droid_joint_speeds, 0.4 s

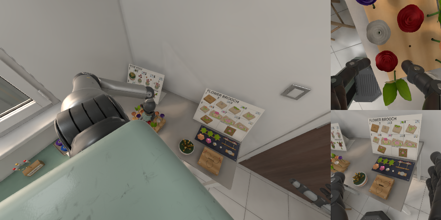R joints -10 49 26 131 -67 4 168, 474 -236 442, 55 71 -44, 68 -69 -24, 126, tips 0 -75 145, 23 74 147, 0 74 147, -23 74 147. L joints -1 75 -31 109 -70 -35 -76, 303 495 131, -4 21 -98, 99 -10 -6, 48, tips 0 34 145, 23 -100 132, 0 -32 147, -23 -100 132. Torso joints 927. Base. Head 49 52. Camera 102 57 867, 40 46 -79, 76 -65 0

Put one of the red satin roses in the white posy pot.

[0.00, 0.00, 0.00, 0.00, 0.00, 0.00, 0.00, 0.00, 0.000, 0.000, 0.000, 0.000, 0.000, 0.000, 0.000, 0.000, 0.000, 0.000, 0.000, 0.000, 0.01, -0.09, -0.03, -0.12, 0.05, -0.04, -0.11, 0.76, 0.000, -0.012, -0.002, 0.000, 0.000, 0.000, 0.000, 0.016, -0.002, 0.000, 0.000, 0.000, 0.000, 0.000, 0.000, 0.000, 0.00, 0.00]
